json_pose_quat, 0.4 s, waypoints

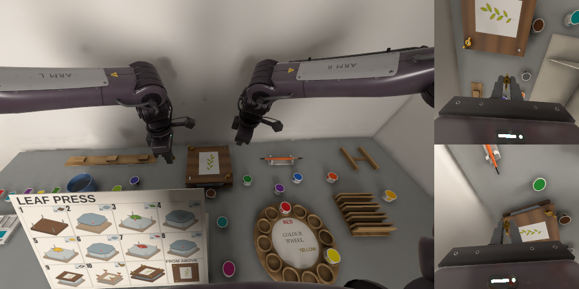R 562 -117 152, 25 8 -97, -92 34 -21, 14. L 495 138 148, 0 1 -100, -100 -5 0, 14. Base. Camera 136 -5 600, 67 -4 -74, -6 -100 0
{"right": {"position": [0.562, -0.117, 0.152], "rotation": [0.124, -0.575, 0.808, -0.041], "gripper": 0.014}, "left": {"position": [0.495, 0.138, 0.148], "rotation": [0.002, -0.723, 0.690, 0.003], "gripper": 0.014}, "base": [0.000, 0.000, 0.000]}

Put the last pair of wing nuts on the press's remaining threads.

{"right": {"position": [0.578, -0.103, 0.141], "rotation": [0.178, -0.841, 0.489, -0.150], "gripper": 0.000}, "left": {"position": [0.486, 0.111, 0.130], "rotation": [0.001, -0.940, 0.342, 0.004], "gripper": 0.000}}
